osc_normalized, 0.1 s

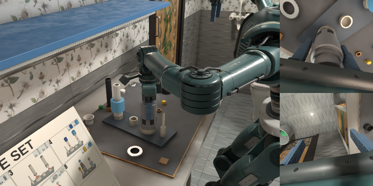R 309 -298 1190, 0 0 -100, 0 100 0, 110. L 394 309 956, 0 -1 -100, 47 -88 0, 68. Base. Camera 67 1016 1427, 40 -79 -46, -89 -45 -1

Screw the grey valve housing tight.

[0.000, 0.000, 0.000, 0.000, 0.000, 0.000, -1.00, -0.002, 0.003, -0.003, -0.005, -0.002, 0.310, -0.24, 0.000, 0.000, 0.000]
